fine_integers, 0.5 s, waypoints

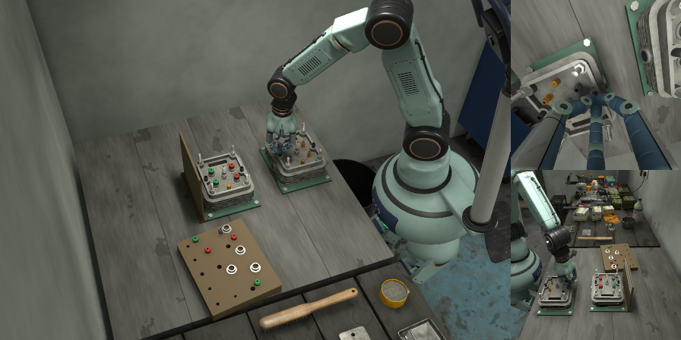R 300 -224 103, 0 1 -100, 61 -79 -1, 0, tips 0 -7 147, 7 4 147, -6 4 148. Base. Camera 791 885 1287, -24 -64 -73, -94 34 1
30008,-22434,10310,-29668,-10138,-10,0,0,-680,14740,722,415,14705,-587,390,14809,0,0,0

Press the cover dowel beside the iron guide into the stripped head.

30008,-22434,8510,-29662,-10138,-6,885,0,850,13938,-1091,-664,13510,1388,-762,13459,11,-22,0
